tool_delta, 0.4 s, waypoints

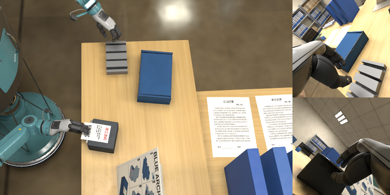R -171 1379 460, 86 50 -12, 49 -87 -7, 24, tips 15 27 124, 21 66 125, 4 67 125. L -81 1277 866, 12 99 -7, -87 14 47, 30, tips 15 -25 124, 21 -69 125, 4 -70 125. Base. Camera 1453, 6 91 41, 100 -6 0

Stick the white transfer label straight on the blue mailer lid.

R500500501501500500490t500505500i500494500m500495500 L500500500499500500501t500501500i500500500m500500501 B500500500
